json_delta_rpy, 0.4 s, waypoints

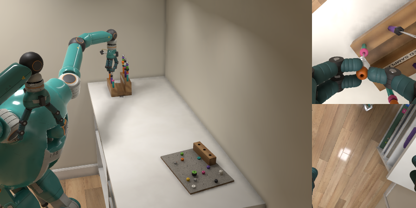R 278 -284 1166, -1 0 -100, 47 88 0, 126, tips 0 -75 146, 12 74 147, -12 74 147. L 62 805 969, 0 -2 -100, 11 99 -2, 5, tips 0 12 129, 12 -10 131, -12 -10 131. Base. Camera 973 -1198 1772, -27 86 -43, 95 30 0

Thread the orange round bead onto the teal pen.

{"right": {"position": {"x": -0.4, "y": -0.1, "z": -0.3}, "rotation": {"roll": -0.1, "pitch": -0.1, "yaw": -0.1}}, "left": {"position": {"x": -0.6, "y": -0.2, "z": -32.7}, "grip": 0.00, "thumb": {"thumb_x": 0.0, "thumb_y": -2.4, "thumb_z": -0.9}, "index": {"index_x": 0.0, "index_y": 2.4, "index_z": -1.0}, "middle": {"middle_x": 0.0, "middle_y": 2.5, "middle_z": -1.1}}, "base": {"forward": 0.3, "left": -0.4, "turn_left": 0.0}}
